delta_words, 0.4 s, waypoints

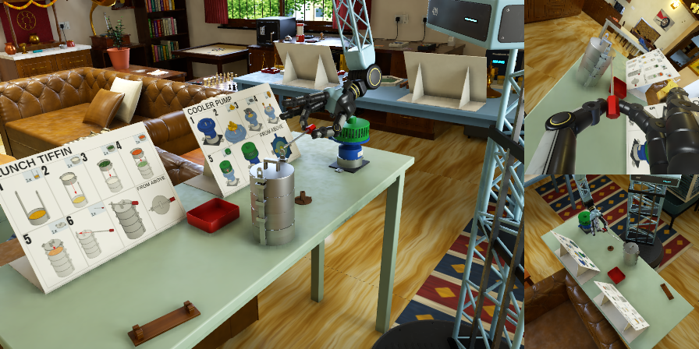R 131 417 1245, -67 39 -63, -73 -49 47, 13, tips 0 -18 175, 30 103 173, 0 18 177, -30 99 175. Base. Camera 627, -2 41 91, 100 4 0

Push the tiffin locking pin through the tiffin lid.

R left 1 down 2 near 2 ccw 3 close 13t500521490i500505497m500470485r500501499 B500500500
